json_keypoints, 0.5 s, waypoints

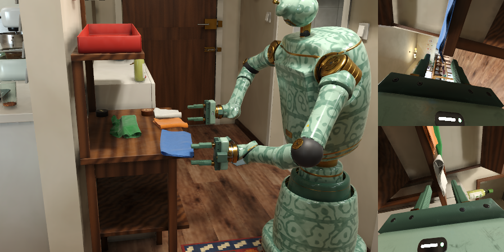R 497 -374 784, 100 0 0, 0 -2 100, 49. L 578 121 777, 99 -10 0, 0 0 -100, 52. Base. Camera 848 1419 1324, -18 -93 -31, -98 19 0
{"right": {"points": [377.0, -373.4, 783.8, 497.1, -373.1, 749.9, 496.9, -374.1, 818.8]}, "left": {"points": [458.3, 133.1, 776.9, 577.8, 120.5, 741.4, 577.5, 120.6, 813.3]}, "base": [0.0, 0.0, 0.000]}

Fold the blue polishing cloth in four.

{"left": {"points": [476.8, 131.7, 777.1, 596.3, 119.1, 741.6, 596.0, 119.1, 813.5]}, "base": [0.0, -0.1, 0.000]}
